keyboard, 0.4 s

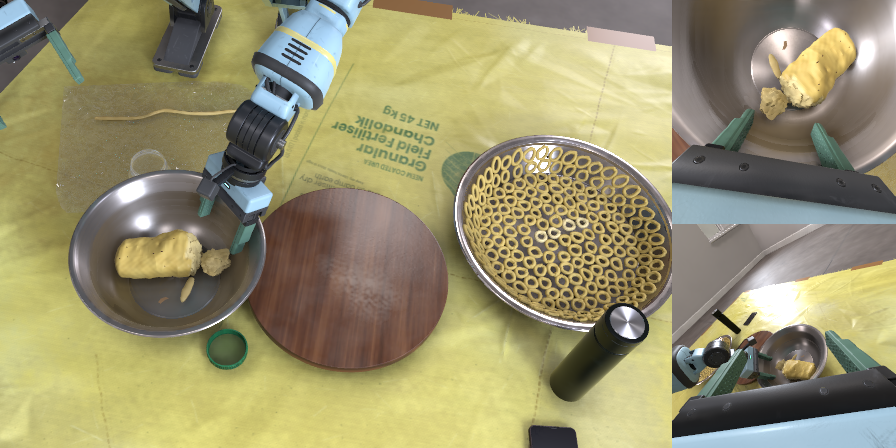R -342 795 687, 57 36 -74, -82 27 -50, 110. L -103 1052 650, -28 93 -24, -64 1 77, 80. Camera 1124, 7 84 53, 100 -8 0

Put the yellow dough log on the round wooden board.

L> a13 r2 s4 k1 e5 j1 z7
